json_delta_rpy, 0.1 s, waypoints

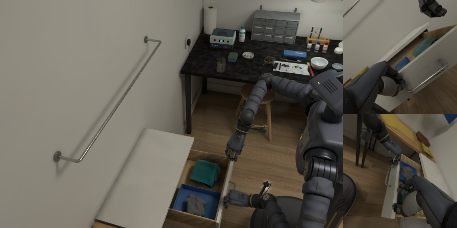R 404 -14 177, -1 -3 -100, 29 96 -3, 34, tips 15 22 125, 21 72 126, 4 72 125, -13 71 121, -27 74 109. L 397 212 86, 42 -4 -91, -90 8 -43, 0, tips 15 -42 124, 22 -51 126, 4 -47 124, -13 -51 122, -28 -53 109. Base. Camera 321 1063 1458, 28 -68 -68, -94 -33 -6

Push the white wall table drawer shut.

{"right": {"position": {"x": 0.2, "y": 0.0, "z": -0.4}, "thumb": {"thumb_x": 0.1, "thumb_y": -0.2, "thumb_z": 0.0}, "index": {"index_x": 0.0, "index_y": 0.1, "index_z": 0.0}, "middle": {"middle_x": 0.0, "middle_y": 0.1, "middle_z": 0.0}, "ring": {"ring_x": 0.0, "ring_y": 0.1, "ring_z": 0.0}, "little": {"little_x": -0.1, "little_y": 0.2, "little_z": 0.0}}, "left": {"position": {"x": 34.4, "y": 1.0, "z": -0.9}, "rotation": {"roll": -0.2, "pitch": -2.3, "yaw": 0.6}, "thumb": {"thumb_x": -0.2, "thumb_y": -3.0, "thumb_z": -1.0}, "index": {"index_x": -0.4, "index_y": 2.0, "index_z": -0.9}, "middle": {"middle_x": 0.0, "middle_y": -2.9, "middle_z": 0.6}, "ring": {"ring_x": -0.1, "ring_y": -0.2, "ring_z": 0.1}, "little": {"little_x": 0.1, "little_y": 0.1, "little_z": 0.0}}, "base": {"forward": -0.5, "left": 0.0, "turn_left": 0.0}}
